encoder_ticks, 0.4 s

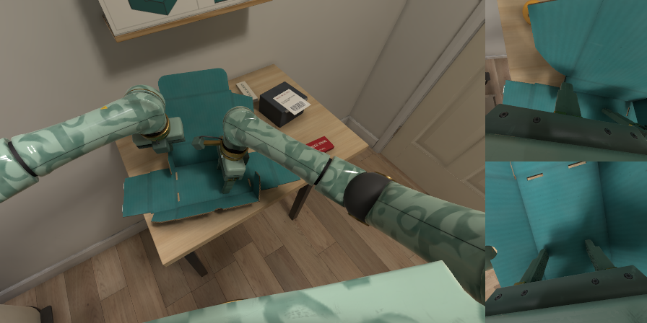R joints 43 9 -52 76 77 -102 -15, 466 -21 17, -1 25 -97, 100 5 0, 70. L joints 68 24 -82 84 76 -91 91, 551 115 85, 32 2 -95, 4 -100 0, 0. Torso joints 390. Base. Head -10 55. Camera 116 -13 596, 56 -10 -82, -18 -98 0
2538,2155,1455,2912,2927,883,1876,70,2820,2324,1121,3005,2913,1014,3085,0,390,0,0,2048,1929,2677

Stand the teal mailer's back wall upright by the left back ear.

2528,2152,1451,2893,2901,911,1857,70,2794,2357,1103,3100,2885,993,3160,0,388,0,0,2048,1928,2677
